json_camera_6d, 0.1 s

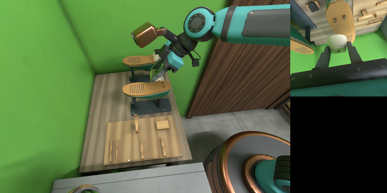R 38 -94 543, -58 52 63, 5 80 -60, 43. Camera 593, -6 -59 -80
{"arm": {"position": [0.038, -0.094, 0.543], "rotation": [0.815, 0.312, 0.488, 0.054, 0.797, -0.601], "gripper": 0.043}}

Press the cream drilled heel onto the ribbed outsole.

{"arm": {"position": [0.074, -0.077, 0.544], "rotation": [0.819, 0.274, 0.504, 0.108, 0.789, -0.605], "gripper": 0.033}}
